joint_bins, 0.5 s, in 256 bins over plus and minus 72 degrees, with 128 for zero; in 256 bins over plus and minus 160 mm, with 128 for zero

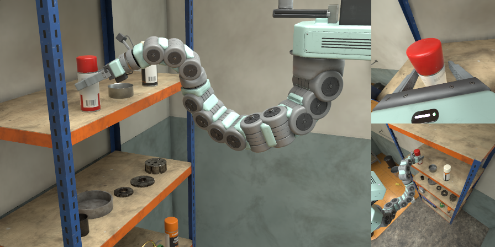R joints -42 22 29 25 39 -34 16, 799 267 1463, 85 33 -41, 36 -93 -1, 92. Torso joints 406. Base. Camera -90 1405 1762, 40 -86 -30, -91 -42 -2

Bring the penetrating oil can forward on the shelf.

151 127 129 138 159 123 157 255 128 128 128 128
